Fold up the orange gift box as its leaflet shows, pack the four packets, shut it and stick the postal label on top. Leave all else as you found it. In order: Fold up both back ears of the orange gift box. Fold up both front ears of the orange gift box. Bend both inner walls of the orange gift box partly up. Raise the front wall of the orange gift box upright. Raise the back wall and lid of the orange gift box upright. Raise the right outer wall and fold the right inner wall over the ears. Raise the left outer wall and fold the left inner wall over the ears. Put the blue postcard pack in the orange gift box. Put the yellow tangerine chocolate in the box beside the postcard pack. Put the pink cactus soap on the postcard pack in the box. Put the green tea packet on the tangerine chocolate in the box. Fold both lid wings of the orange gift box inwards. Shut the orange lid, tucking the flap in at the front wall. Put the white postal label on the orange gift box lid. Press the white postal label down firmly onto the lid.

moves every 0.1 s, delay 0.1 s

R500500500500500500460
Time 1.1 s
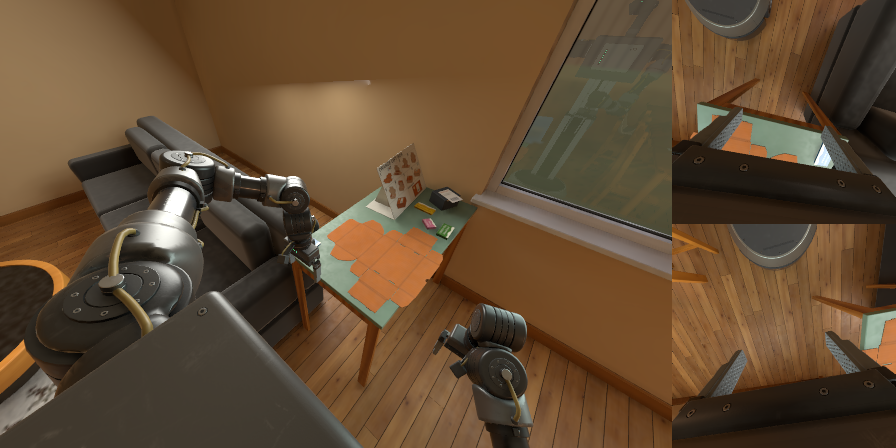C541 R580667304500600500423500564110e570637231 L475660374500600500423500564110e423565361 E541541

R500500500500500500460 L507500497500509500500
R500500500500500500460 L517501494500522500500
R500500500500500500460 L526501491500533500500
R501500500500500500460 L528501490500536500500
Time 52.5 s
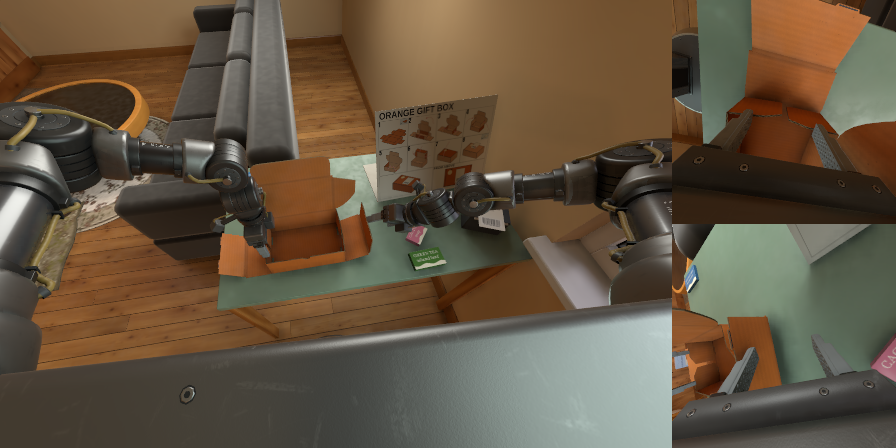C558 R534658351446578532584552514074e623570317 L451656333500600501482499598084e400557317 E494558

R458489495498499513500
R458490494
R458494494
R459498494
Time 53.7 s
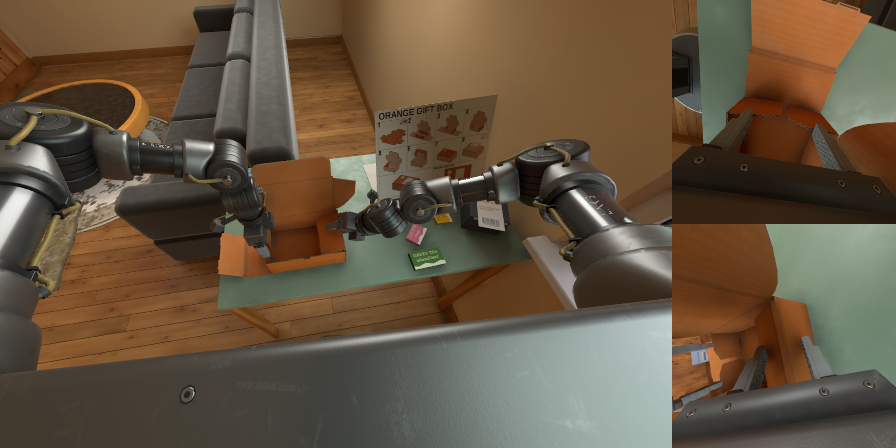C558 R502660346445577532583553515048e599579327 L450657333500600501482499598084e400557317 E494558

R502516502503500480487
R502514502503500480490
R503514503503500480487e451491512
R504514503503500480490
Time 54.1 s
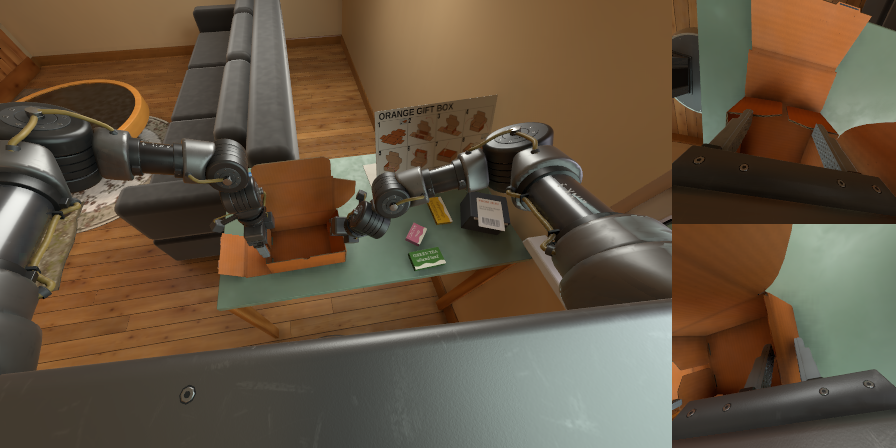C558 R503665346468587536595528516025e584575333 L451657333500600501482499598084e400557317 E494558

R505515503502500480490
R506515503502500481490
R504512503501500488492
hold
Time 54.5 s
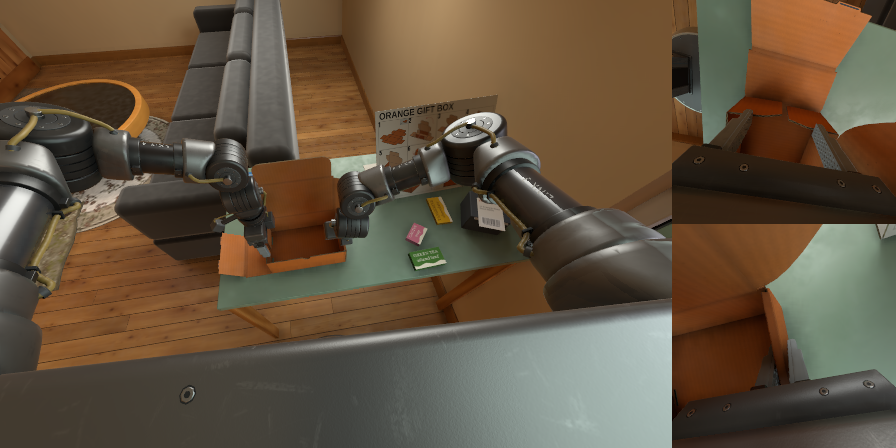C558 R505668347491591540598502517009e565573336 L451656333500600501482499598084e401557318 E494558

R502510502499500499500
R502513502
R502515502
R502517502
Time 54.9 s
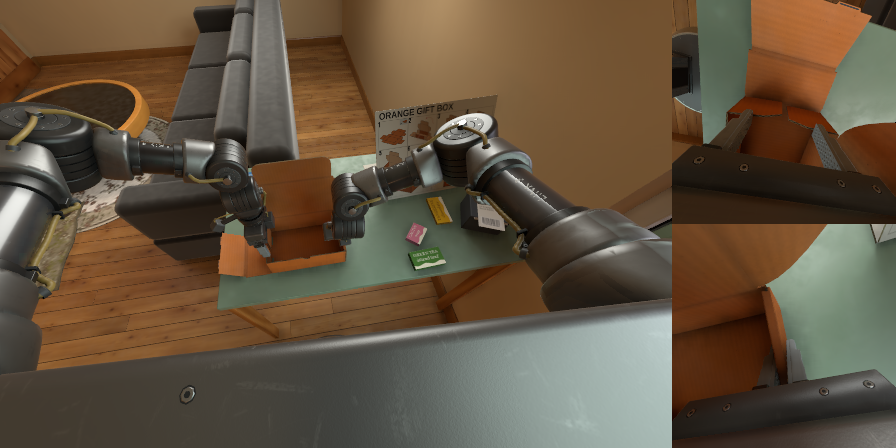C558 R505668347493591541598500517009e561573336 L451656334500600501482499598084e400557318 E494558

R502517502
R502517502
hold
R502514501
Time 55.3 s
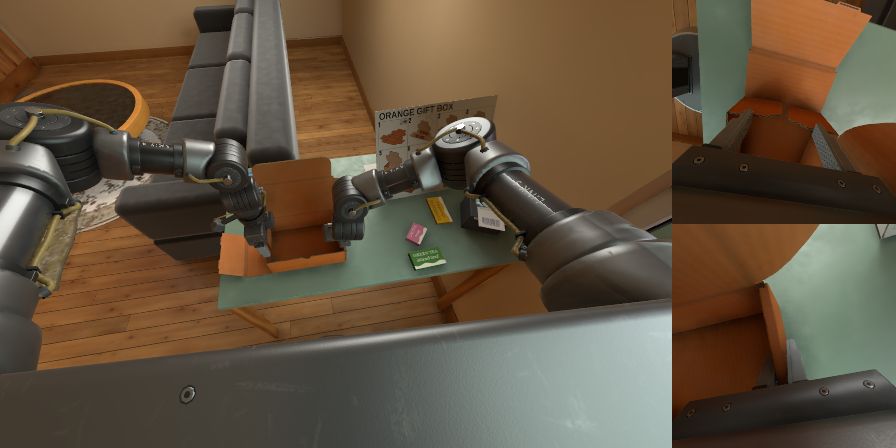C558 R505670347493591541598500517009e561575336 L451656334500600501482499598084e401557318 E494558

R502513501499500500500
hold
hold
R502514502
R502515502
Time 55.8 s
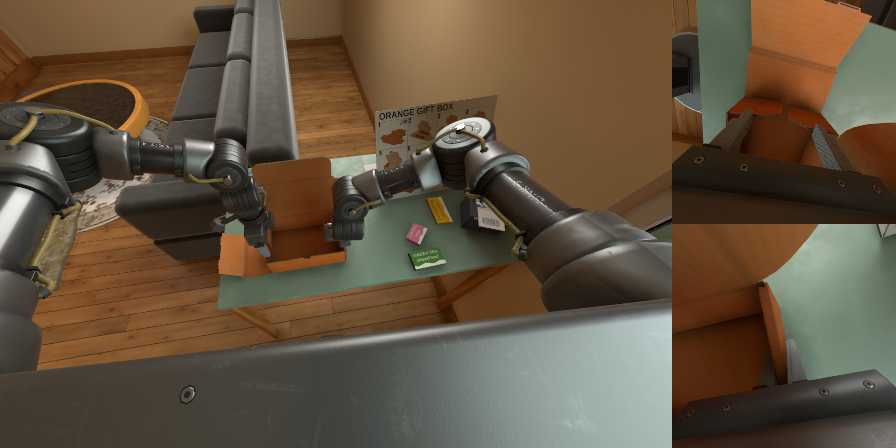C558 R505671347493591540598500517009e561575335 L451656334500600501482499598084e401557318 E494558

R502515502
hold
hold
hold
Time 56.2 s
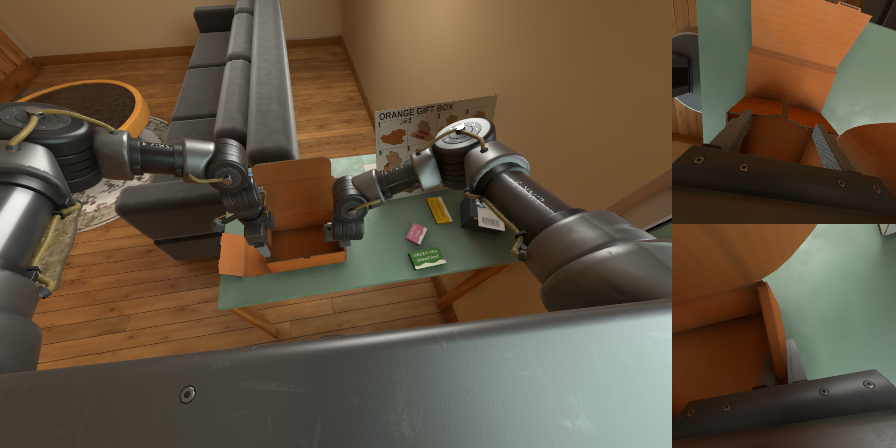C558 R505671347493591540599500517009e561575335 L451656334500600501482499598084e401557318 E494558

hold
hold
R502516502
R502517502
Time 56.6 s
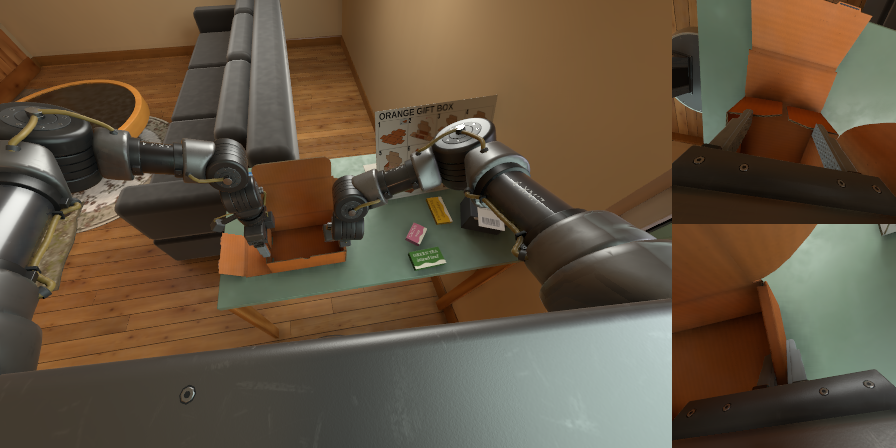C558 R505671347493591540599500517009e561575336 L451656334500600501482499598084e401557318 E494558

hold
hold
hold
hold
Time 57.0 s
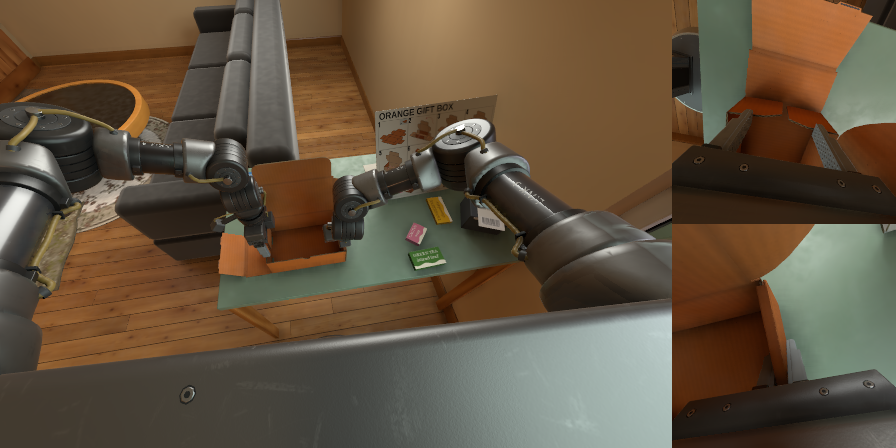C558 R505671347493592539599500517009e562575335 L451656334500600501482499598084e401557318 E494558

hold
L492494499499508503497
L485480498500517505492
L480479498501525507500
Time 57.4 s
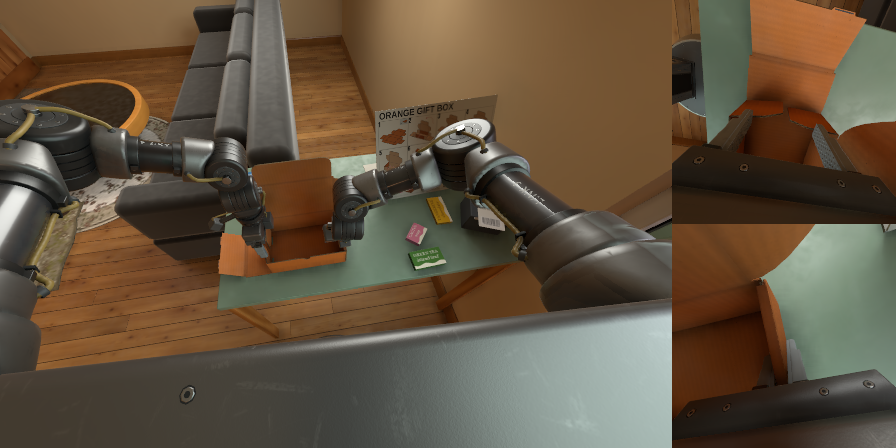C558 R506671347493592539599500517009e562575335 L449654332498600500489499599077e401556318 E494558

L477487497501530508495e498479500
L475496496501533509500
L473498498502533509497
L471499498503533508500
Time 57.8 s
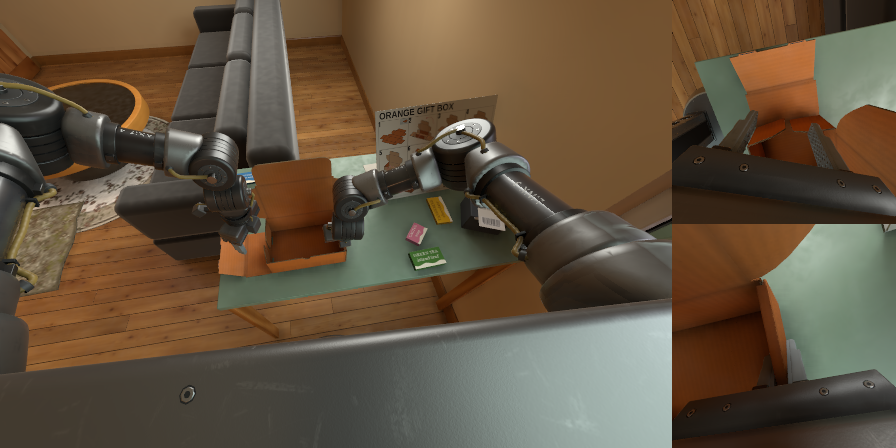C558 R506671347493592539599500517009e562575335 L440649330488599506531498595068e399548317 E494558

L467499498503533508500
L461500499505533507500
L455502500506532506504
L451502500507532505500e441509459
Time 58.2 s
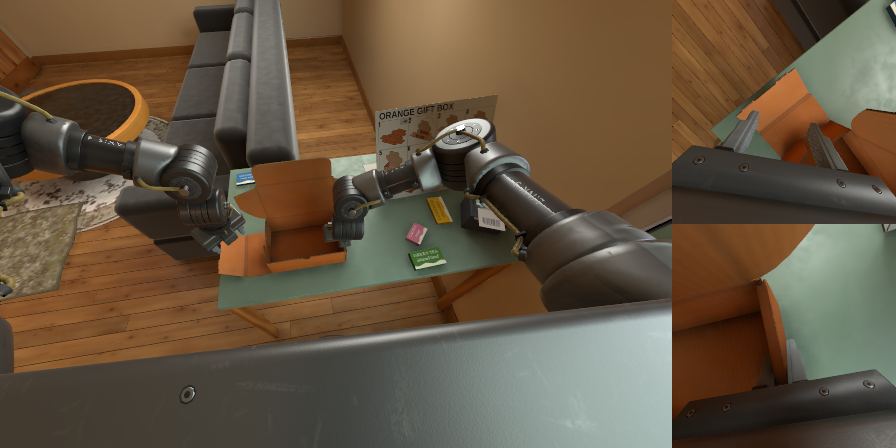C558 R506671347493592539599500517009e562575335 L426648329483597519570498571068e391545313 E494558

L450502501507533505507e434514447
L450502500507533505500e434516434
L454502500507531505500e442511431
L466501501506523504500e460507444
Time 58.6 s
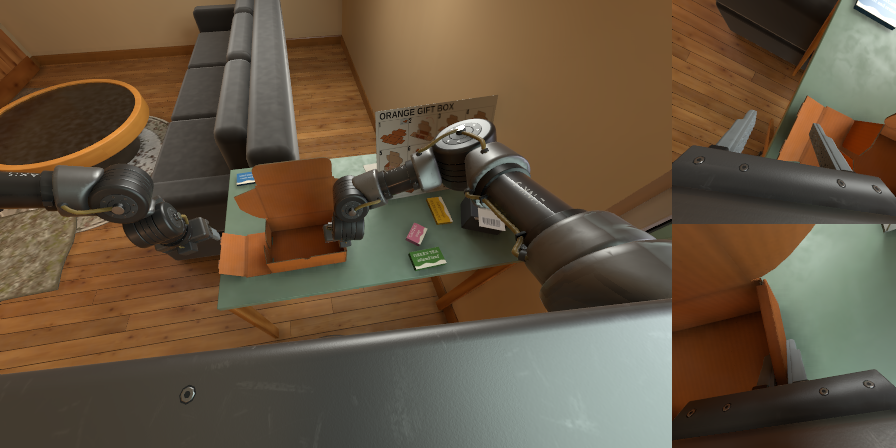C558 R506672347493592539599500517009e562575335 L406648328489593534594499534075e367549294 E494558

L482501502503513502500e478503468
L495501503501505501500e492501489
Le498500498
hold
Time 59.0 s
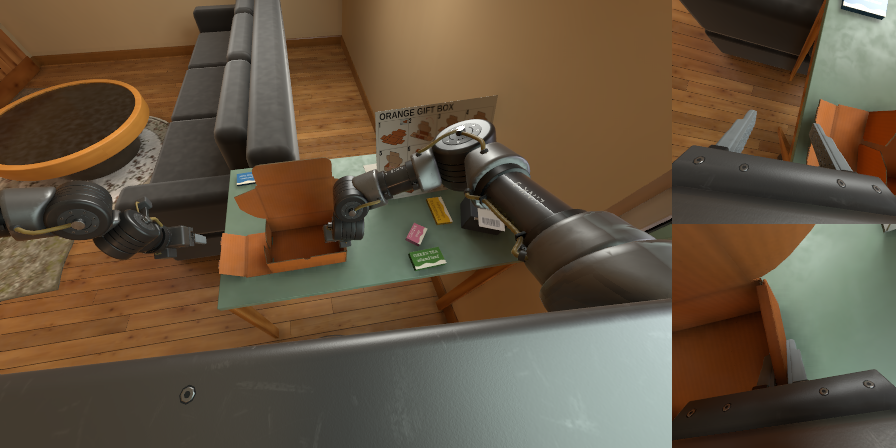C558 R506672347493592539599500517009e562575335 L399648328493591540598500518075e356551278 E494558

L500502502
hold
hold
hold
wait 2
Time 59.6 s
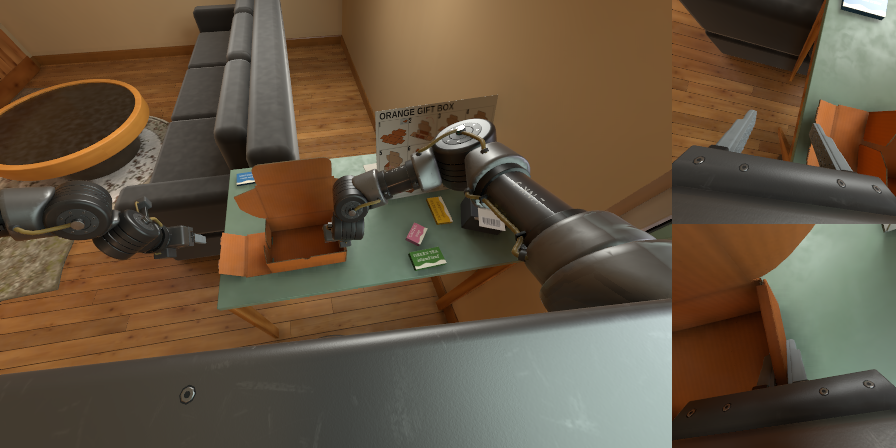C558 R506671347493592539599500517009e562575335 L399648328492591540598500518075e356551278 E494558

L501502503
hold
L501501503
L501501503
hold
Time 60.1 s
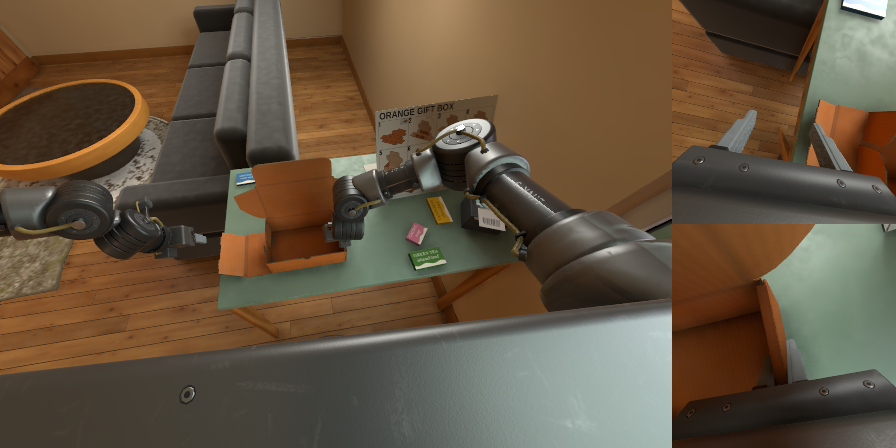C558 R506671347493592539599500517009e562575335 L399648328492591540598500518075e356551278 E494558

hold
L500516502
L501530502499501499500
L502538502
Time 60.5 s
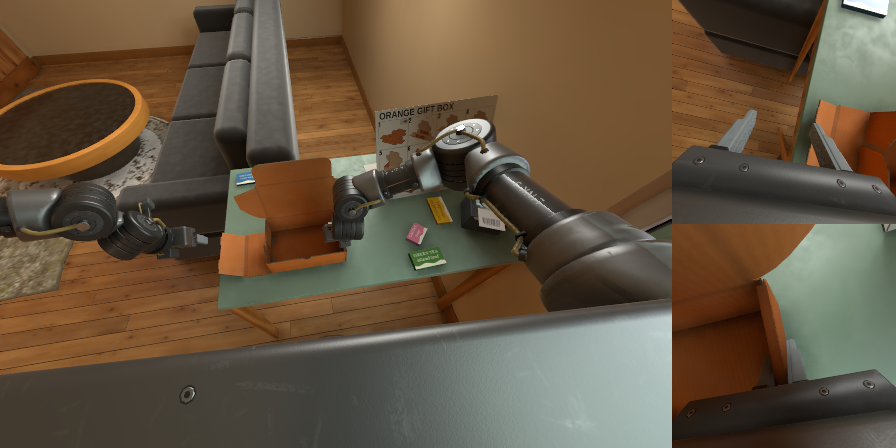C558 R506671347493592539599500517009e562575335 L399652328492591540598500518075e356552279 E494558

L504537503e506521506
L508537503e510521511
L512533504501500499500
L515520504501500493500
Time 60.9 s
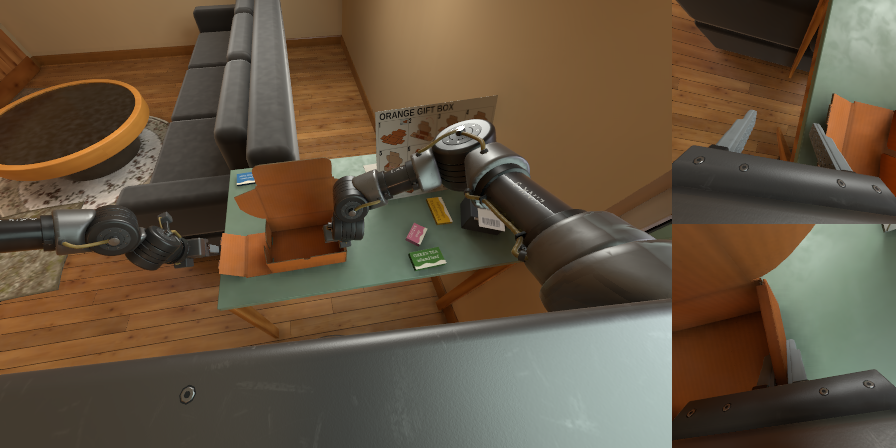C558 R506672347493592539599500517009e562576335 L402667329494592540599500517075e359561282 E494558

L516505504502500485500
L521493505503500480500
L524488505503501480500
L526484506503501480500
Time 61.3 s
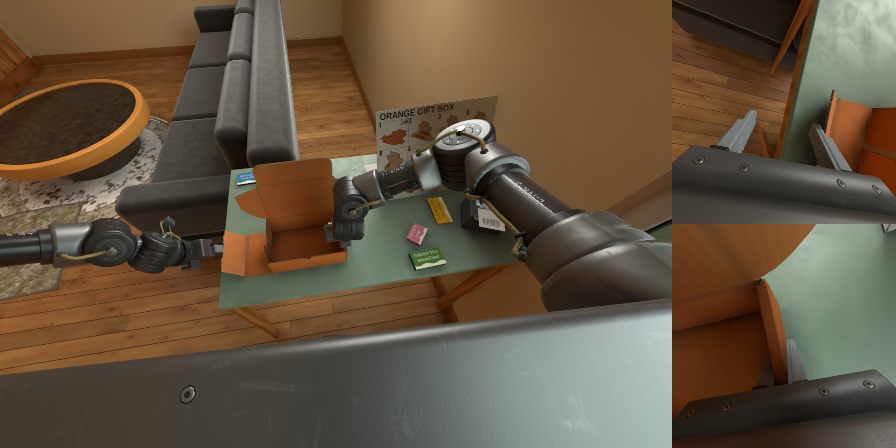C558 R506672347494592539599500517009e562576335 L408668330512589543596479517074e357565277 E494558

L526481507503500480500
L529480507503500480500
L532481507503500480500e497502493
L537484508504500480500e501506499
